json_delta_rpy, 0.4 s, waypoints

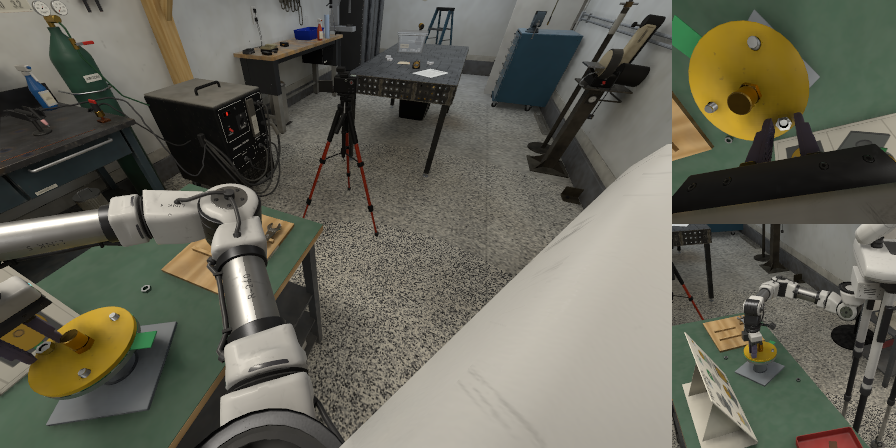R 668 255 134, 0 0 -100, -44 90 0, 29. Base. Camera 237 -49 575, 59 -43 -68, -59 -81 0

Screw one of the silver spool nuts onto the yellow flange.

{"arm": {"position": {"x": 0.2, "y": 0.0, "z": 0.3}, "rotation": {"roll": 0.0, "pitch": 0.1, "yaw": 24.1}, "grip": 0.14}, "base": {"forward": -0.1, "left": 0.1, "turn_left": 0.0}}
